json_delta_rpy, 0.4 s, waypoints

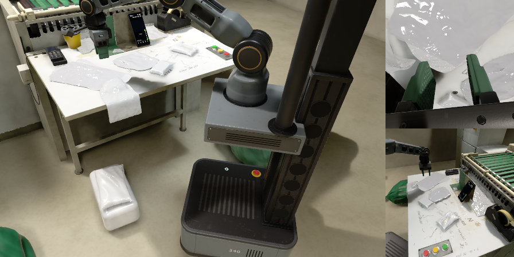R 643 -117 853, -4 0 -100, 61 -80 -3, 42. Camera 118 931 1376, 10 -77 -62, -99 -17 4

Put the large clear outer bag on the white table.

{"arm": {"position": {"x": -32.1, "y": -29.5, "z": 14.2}, "rotation": {"roll": -1.4, "pitch": 5.2, "yaw": -16.1}, "grip": 0.66}}
